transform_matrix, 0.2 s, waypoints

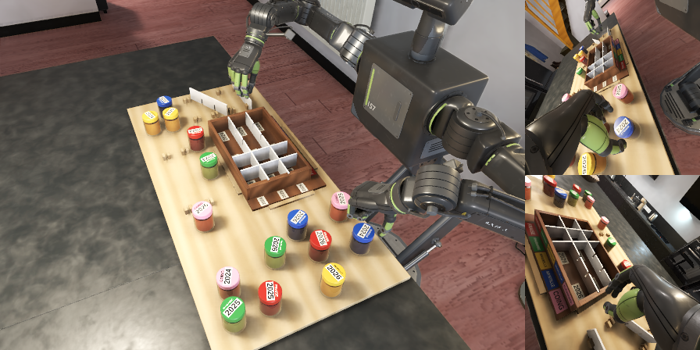R 378 -291 118, 7 6 -100, 82 57 9, 14, tips 15 32 124, 24 61 125, 7 61 125, -10 40 66, -21 39 60. L 327 274 114, 0 0 -100, -27 96 0, 39, tips 15 -10 124, 15 -84 125, 6 -44 74, -10 -40 66, -21 -39 60. Base. Camera 741 654 759, -29 -65 -70, -92 40 0
right matrix: -0.570 0.819 0.066 0.378 0.821 0.567 0.061 -0.291 0.012 0.089 -0.996 0.118; gripper: 0.014; thumb: 0.015 0.032 0.124; index: 0.024 0.061 0.125; middle: 0.007 0.061 0.125; ring: -0.010 0.040 0.066; little: -0.021 0.039 0.060
left matrix: -0.962 -0.274 0.004 0.327 -0.274 0.962 0.005 0.274 -0.005 0.004 -1.000 0.114; gripper: 0.039; thumb: 0.015 -0.010 0.124; index: 0.015 -0.084 0.125; middle: 0.006 -0.044 0.074; ring: -0.010 -0.040 0.066; little: -0.021 -0.039 0.060
base: 0.000 0.000 0.000

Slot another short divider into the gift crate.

right matrix: -0.299 0.951 0.076 0.359 0.954 0.298 0.028 -0.359 0.004 0.081 -0.997 0.118; thumb: 0.015 0.033 0.124
left matrix: -0.960 -0.280 0.003 0.328 -0.280 0.960 -0.002 0.274 -0.002 -0.003 -1.000 0.114; thumb: 0.015 -0.009 0.124; index: 0.015 -0.083 0.125; middle: 0.006 -0.043 0.073; ring: -0.010 -0.040 0.067; little: -0.021 -0.039 0.059
